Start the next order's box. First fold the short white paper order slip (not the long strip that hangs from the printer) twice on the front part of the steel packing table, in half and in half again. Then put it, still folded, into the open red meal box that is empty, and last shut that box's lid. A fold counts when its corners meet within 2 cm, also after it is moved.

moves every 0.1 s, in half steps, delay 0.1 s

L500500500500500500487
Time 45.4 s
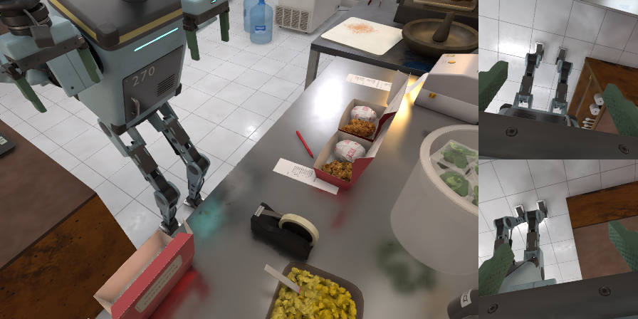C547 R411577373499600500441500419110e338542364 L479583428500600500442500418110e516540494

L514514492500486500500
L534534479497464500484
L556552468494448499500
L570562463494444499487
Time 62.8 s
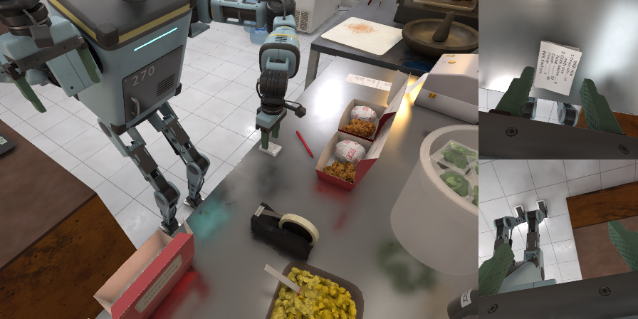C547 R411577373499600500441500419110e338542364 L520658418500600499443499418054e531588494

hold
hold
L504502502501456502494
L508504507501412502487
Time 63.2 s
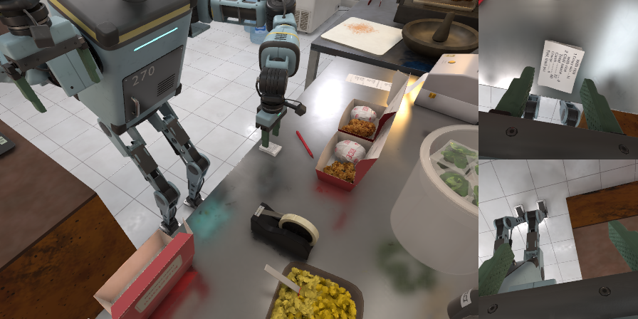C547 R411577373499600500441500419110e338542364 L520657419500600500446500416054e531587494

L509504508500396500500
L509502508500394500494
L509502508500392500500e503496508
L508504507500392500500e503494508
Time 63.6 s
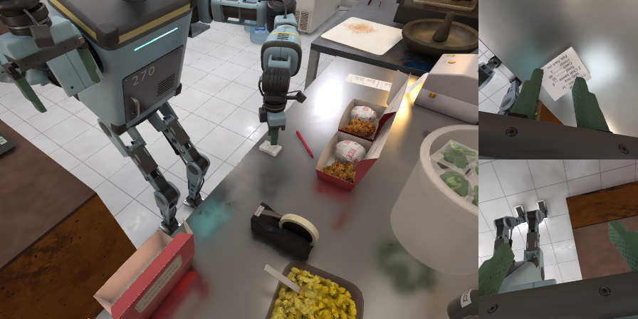C547 R411577373499600500441500419110e338542364 L522658420500600500520500402035e532588495

L506502505500394500500
L508504504500402500500
L504516502500438500500
L501532502500478500500
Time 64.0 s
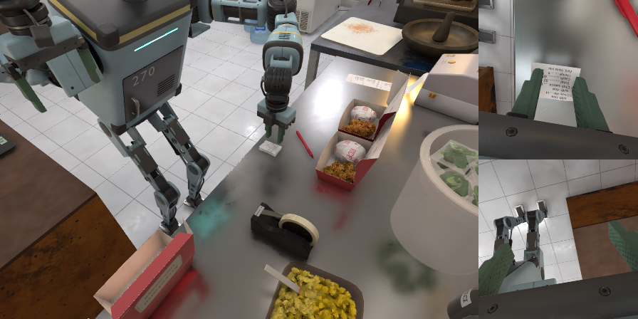C547 R411577373499600500441500419110e338542364 L523659422500600500580500441035e532588497

L500534500500496500500
L500530500
L500526500
L500522500
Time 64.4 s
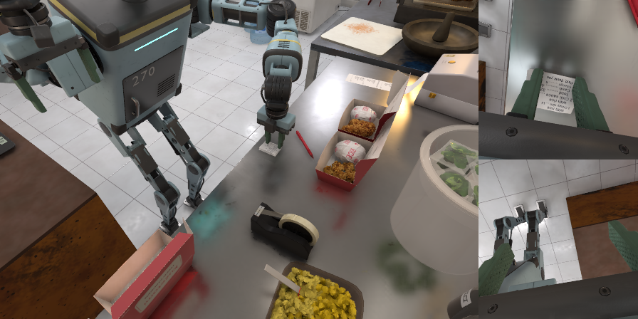C547 R411577373499600500441500419110e338542364 L523666422500600500583500444035e532591496

L500514500500500500497
L500510500500500500496
L500498500
L501480502
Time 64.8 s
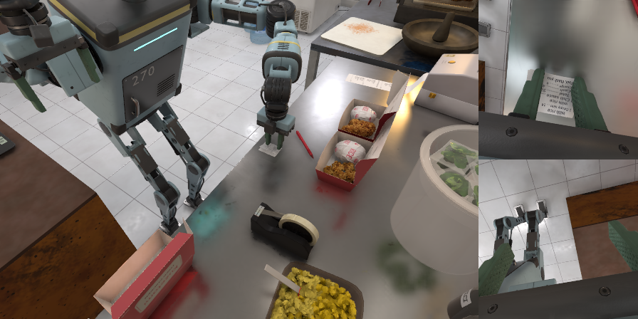C547 R411577373499600500441499419110e338542364 L523666422500600500583500444032e532592496

L500460500500500500503
L500448500
L500464500
L500488500
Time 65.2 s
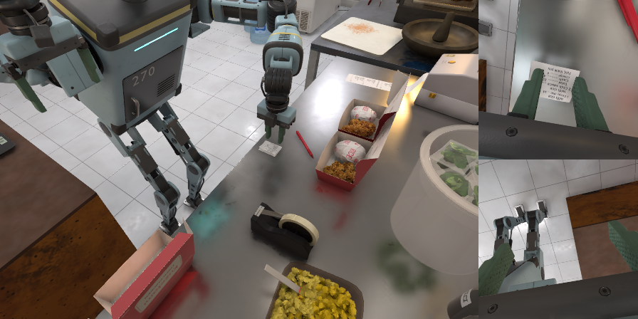C547 R411577373499600500441500419110e338542364 L523658422500600499583500444034e532589497

hold
hold
hold
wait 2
L509474516
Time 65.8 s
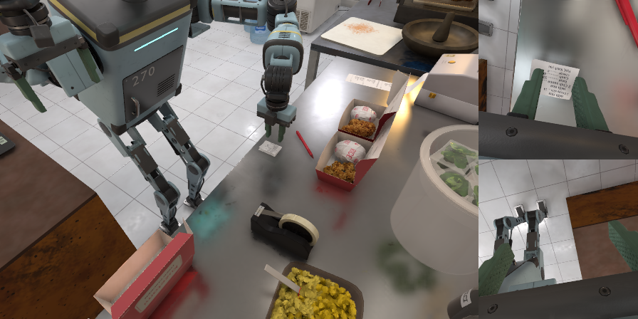C547 R411577373499600500441500419110e338542364 L523658422500600500583500444034e532588497

L521446532
L531430549
L537432563e512458563
L544434577
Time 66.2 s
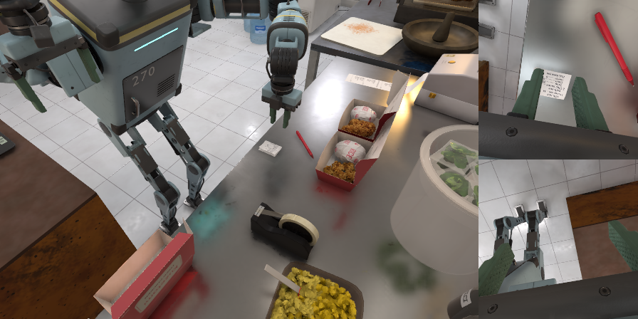C547 R411577373499600500441500419110e338542364 L528647429500600499583500444034e534583504

L550440587
L553450595
L553456598
L554460599
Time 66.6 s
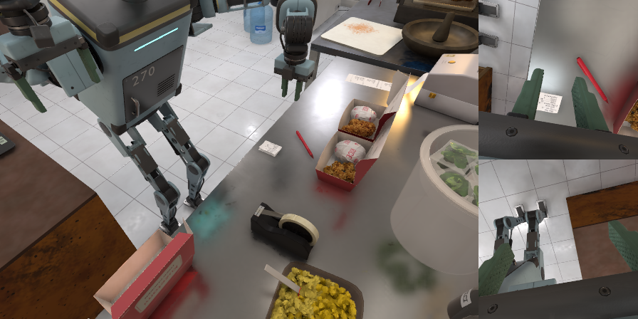C547 R411577373499600500441500419110e338542364 L539634449500600499583500444034e536577523

L554462597e487490587
L551464592e484490576
L549464586e483492565
L540470575e483498558
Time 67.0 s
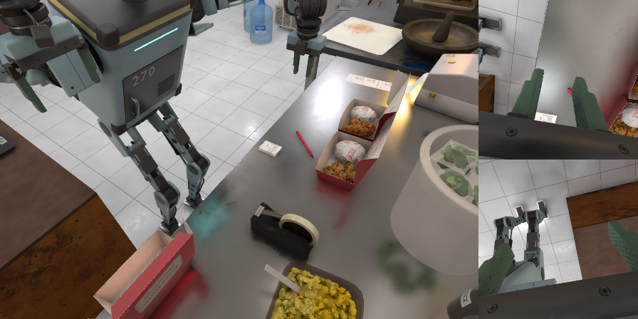C547 R411577373499600500441500419110e338542364 L550626469500600499583500444034e533575543

L534474559e485496546
L518488534
hold
hold
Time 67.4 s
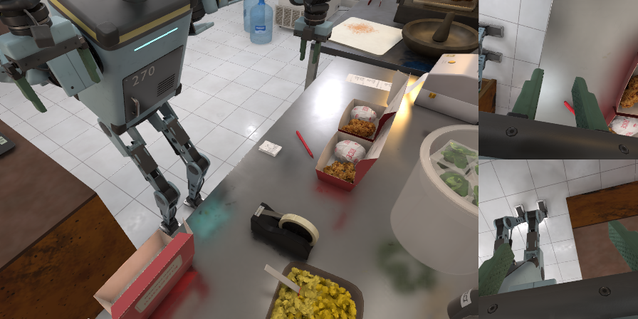C547 R411577374499600500441499419110e338542364 L556622480500600500583500444034e530574552

hold
hold
R500500500
R499502496502502499500
R498502491502504496500 L500500500500502500500
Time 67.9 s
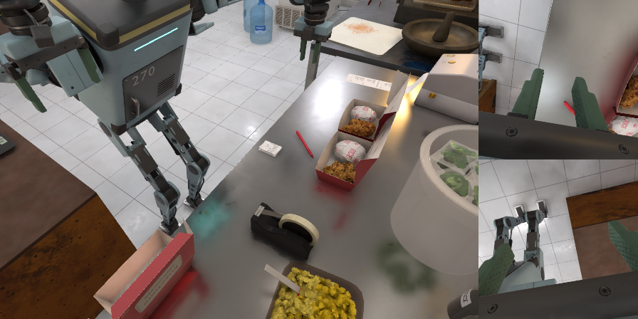C547 R411577373499600500441500419110e338542364 L556622480500600500583500444034e530574552

R499504488504506495500e489514498
R498506487505508494500e486516498
R498506484507510492500e485524494
R497508480507510490500e484530492
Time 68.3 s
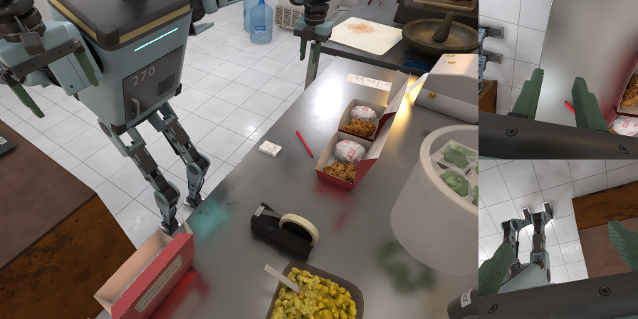C547 R411578371503600503438504422110e336545363 L556622480500600500583500444034e530574552

R498514477510512490500e483536490
R499514476510514490500e484538489
R501518474512514489500e485546486
R504522472512514486500e486552485
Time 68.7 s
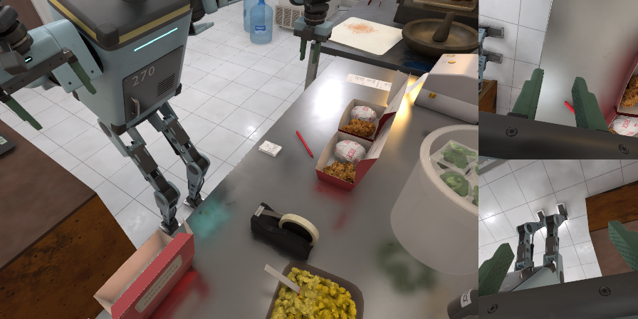C547 R411581366512599510431515429110e332552361 L556622480500600500583500444034e530574552

R509526471515514486500e490556483
R511528472516512488500e496558481
R517532475516512488500e500560480
R523536478518510487500e506564478
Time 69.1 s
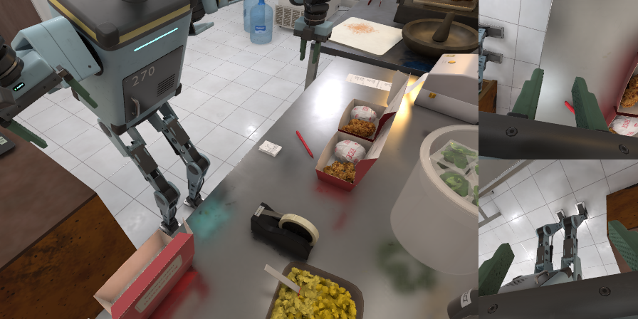C547 R413586360523595519427530439110e330564357 L556622480500600500583500444034e530574552

R530538480518508487500e512568476
R536540485517506490500e524564472
R546542491517504492500e534562472
R555542497515502494500e542560469
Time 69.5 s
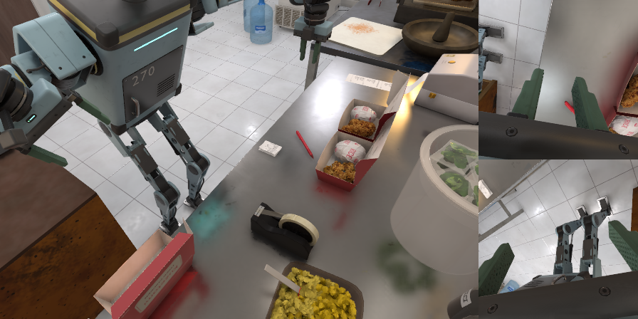C547 R418593356532590529426543448110e333579352 L556621480500600500583500444034e530574552

R560540503516500495500e550554470
R566536511515498496500e559544471
R572534516513498500500e564538472
R576528521512500503500e573530474
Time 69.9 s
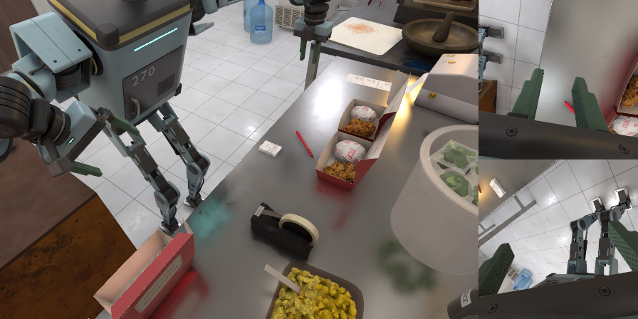C547 R433603357535584541428552454110e344590345 L556622480500600500583500444034e530574552

R579524526513502508500e577522476
R579522529514506512500e583512478
R579514533511506514500e588500482
R576510536508506517500e589488486
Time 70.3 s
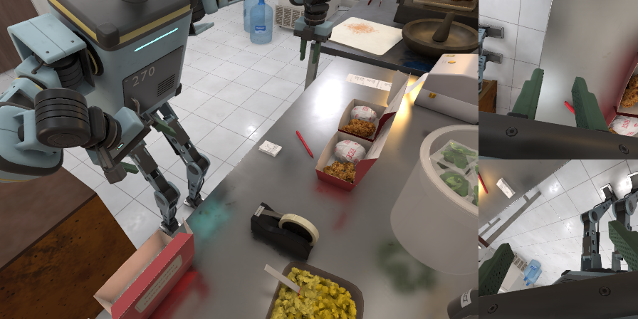C547 R448608362531582548424552460110e361595340 L556622480500600500583500444034e530574552

R573510538503508518500e586480491
R569510536499508518500e584474495
R565508537496508521500e584464500
R559506533491510522500e581458505
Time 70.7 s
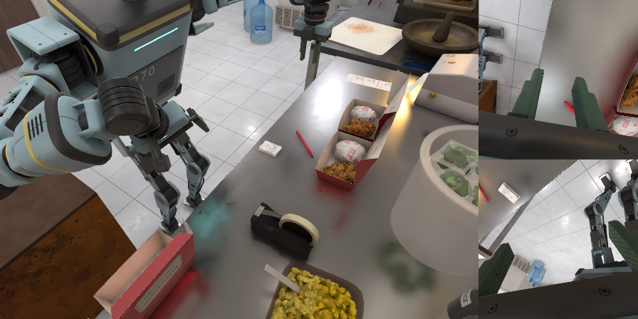C547 R464610369522584549416542465110e380591338 L556621480500600500583500444034e530574552

R556504528486510521500e574452510
R549506523483512518500e568446514
R543504518482512516500e558446517
R538502514479514516500e554448519
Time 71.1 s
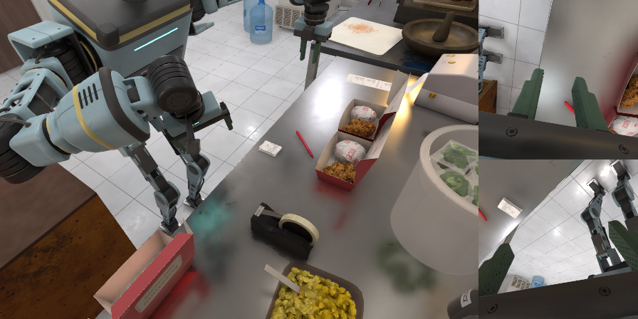C547 R477611376511592538407523470110e397581340 L556621480500600500583500444034e530574552

R533502508478514514500e548450521
R530498503478514511500e542448523
R527494500479514508500e535448524
R522498496479512508500e531458525 L500502500
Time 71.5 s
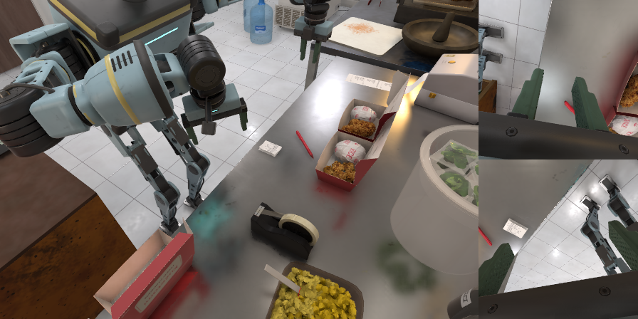C547 R484611378504597522403509478110e408570344 L556621480500600500583500444034e530574552

R520494493479512506500e525458524
R516494491481512504500e518462521
R513492490484510502500e516470518
R511490492487508502500e512474516
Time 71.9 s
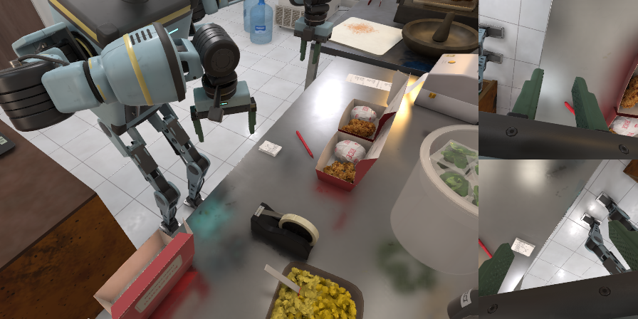C547 R488610376501600507401502486110e414561350 L556622480500600500583500444034e530575552

R507496492491506502500e510480513
R506498495493504500500
R503496498496504501500
hold
